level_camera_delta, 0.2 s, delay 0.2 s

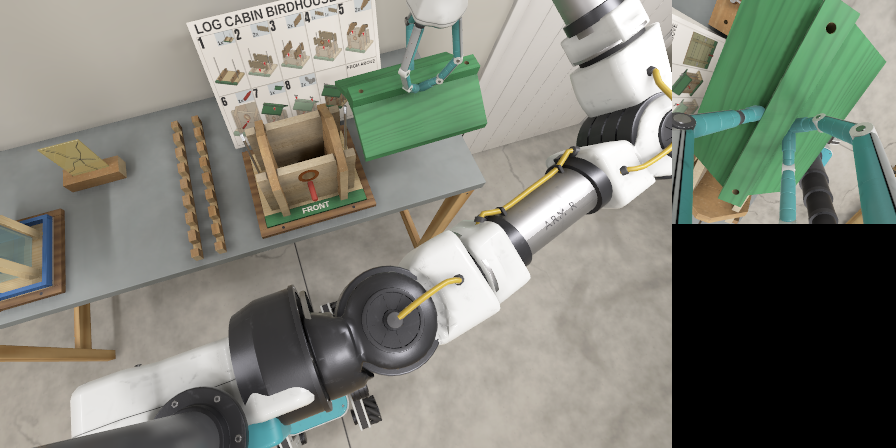R 132 510 475, 0 100 0, 28 0 -96, 20, tips 0 -30 199, 5 8 196, -4 9 196. Base. Camera 792, -3 93 36, 100 3 0

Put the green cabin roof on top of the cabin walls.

R419479481500500500501t500538487i490472490m511472489 B500500500
